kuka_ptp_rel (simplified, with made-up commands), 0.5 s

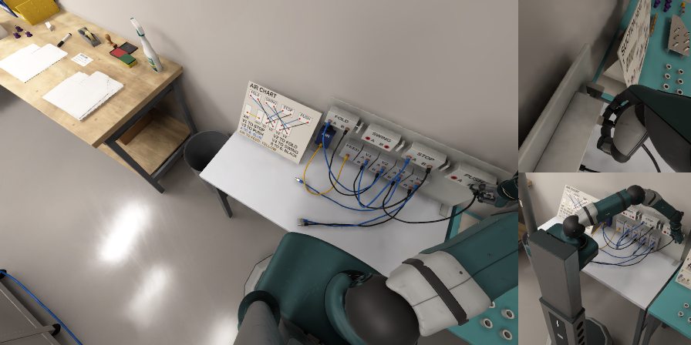R joints 32 65 66 34 78, 656 -330 1076, 38 46 -81, -15 -83 -54, 2, tips 11 35 105, 19 59 108, 6 45 63. Torso joints 915. Base. Camera -6 204 1846, 38 22 -90, 50 -86 0

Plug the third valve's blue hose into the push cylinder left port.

PTP_REL {A1 0.07, A2 0.17, A3 -0.31, A4 0.15, A5 -0.07}
GRIP(13.2)
SET_thumb({thumb_x 5.0, thumb_y -7.2, thumb_z 0.5})
SET_index({index_x -1.3, index_y 8.3, index_z 0.6})
SET_middle({middle_x 0.0, middle_y -1.6, middle_z 7.5})
SET_base({forward -0.2, left 0.0, turn_left -0.05})
